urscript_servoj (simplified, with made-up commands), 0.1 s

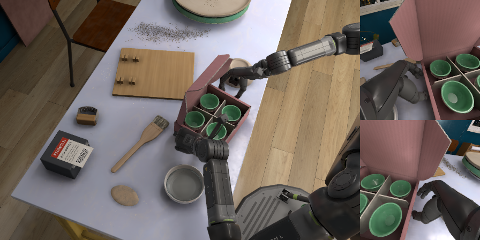R joints 45 48 -67 111 27 -53 84, 481 -126 53, 6 43 -90, 99 -13 0, 44, tips 16 18 124, 24 77 126, 6 76 126, -10 40 66, -21 39 60. L joints 33 43 -50 111 28 -57 72, 482 124 54, 5 -44 -90, -99 -12 0, 44, tips 16 -17 124, 24 -76 126, 6 -77 126, -10 -40 66, -21 -39 60. Torso joints 285. Base. Camera 193 682 1114, 29 -47 -83, -82 -57 4
right: servoj([0.7899, 0.8390, -1.1701, 1.9355, 0.4739, -0.9174, 1.4737])
right: rq_move(138)
right: set_thumb([0.016, 0.018, 0.124])
right: set_index([0.024, 0.077, 0.126])
right: set_middle([0.006, 0.076, 0.126])
right: set_ring([-0.010, 0.040, 0.066])
right: set_little([-0.021, 0.039, 0.060])
left: servoj([0.5777, 0.7439, -0.8795, 1.9293, 0.4847, -0.9970, 1.2510])
left: rq_move(137)
left: set_thumb([0.016, -0.017, 0.124])
left: set_index([0.024, -0.076, 0.126])
left: set_middle([0.006, -0.077, 0.126])
left: set_ring([-0.010, -0.040, 0.066])
left: set_little([-0.021, -0.039, 0.060])
set_torso([0.285])
set_base([0.000, 0.000, 0.0000])

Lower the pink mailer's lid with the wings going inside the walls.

right: servoj([0.7998, 0.8865, -1.1585, 1.9581, 0.5174, -0.9039, 1.4523])
right: rq_move(144)
right: set_thumb([0.016, 0.020, 0.125])
right: set_index([0.024, 0.074, 0.126])
right: set_middle([0.006, 0.073, 0.126])
right: set_ring([-0.010, 0.041, 0.066])
right: set_little([-0.021, 0.039, 0.059])
left: servoj([0.5839, 0.7924, -0.8605, 1.9527, 0.5357, -0.9911, 1.2333])
left: rq_move(147)
left: set_thumb([0.016, -0.020, 0.124])
left: set_index([0.024, -0.071, 0.126])
left: set_middle([0.006, -0.074, 0.126])
left: set_little([-0.021, -0.039, 0.059])
set_base([0.000, 0.000, 0.0001])
